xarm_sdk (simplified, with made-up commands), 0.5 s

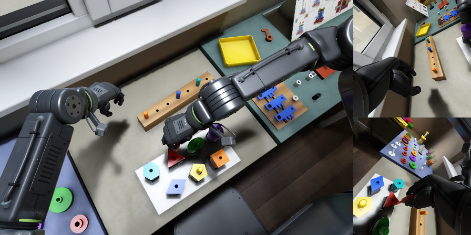R 414 62 966, -3 -4 -100, 26 96 -4, 8, tips 12 30 106, 21 50 106, 5 50 105, -8 35 50, -18 35 45. L 590 160 980, 0 0 -100, -50 87 0, 26, tips 12 -20 105, 20 -59 105, 5 -59 106, -8 -34 55, -18 -32 50. Base. Camera 300 172 1535, 29 -24 -93, -54 -84 5
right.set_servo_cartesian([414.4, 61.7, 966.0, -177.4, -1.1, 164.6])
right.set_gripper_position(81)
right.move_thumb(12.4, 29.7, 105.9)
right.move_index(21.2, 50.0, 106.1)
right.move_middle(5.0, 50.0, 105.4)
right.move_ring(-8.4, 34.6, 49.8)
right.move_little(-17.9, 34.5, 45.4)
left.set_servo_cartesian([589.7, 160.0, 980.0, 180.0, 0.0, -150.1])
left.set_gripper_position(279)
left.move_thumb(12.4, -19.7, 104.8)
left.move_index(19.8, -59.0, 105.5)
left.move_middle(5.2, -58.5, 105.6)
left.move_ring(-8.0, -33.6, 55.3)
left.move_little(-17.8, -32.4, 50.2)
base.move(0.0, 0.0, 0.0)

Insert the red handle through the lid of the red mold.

right.set_servo_cartesian([402.9, 75.3, 949.0, -177.5, -1.2, 164.6])
right.set_gripper_position(0)
right.move_thumb(14.6, 39.9, 103.3)
right.move_index(19.3, 42.6, 103.8)
right.move_middle(4.9, 46.4, 103.6)
right.move_ring(-8.5, 34.7, 49.5)
right.move_little(-17.2, 33.8, 46.1)
left.set_servo_cartesian([589.7, 160.2, 980.1, 180.0, 0.0, -150.1])
left.set_gripper_position(278)
left.move_thumb(12.6, -19.1, 104.8)
left.move_index(19.8, -59.4, 105.4)
left.move_middle(5.2, -58.6, 105.5)
left.move_little(-17.2, -32.5, 49.5)
